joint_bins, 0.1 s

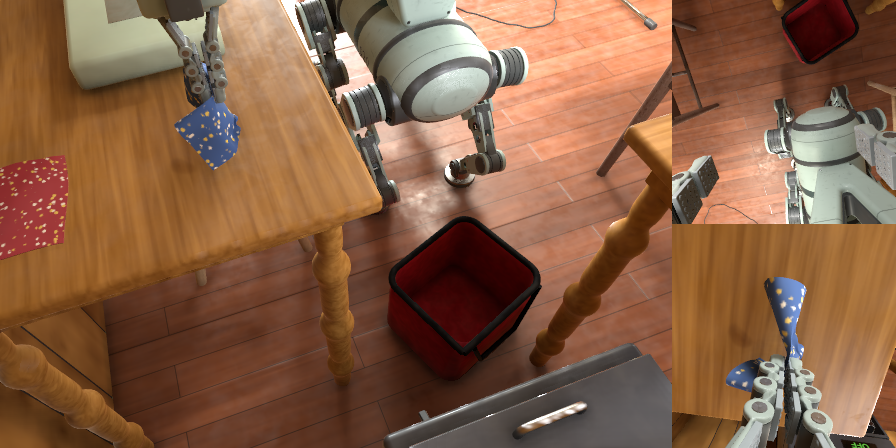R joints 111 -3 84 68 73 104 116, 549 -510 867, 0 0 -100, 6 100 0, 2. L joints 128 38 -86 107 -53 106 -105, 403 108 933, 0 0 -100, 0 -100 0, 116. Torso joints 137. Camera 1061 -516 1276, -55 16 -82, 33 94 -4

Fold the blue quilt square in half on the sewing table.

125 126 129 133 130 125 127 0 128 128 128 128 128 128 128 255 128
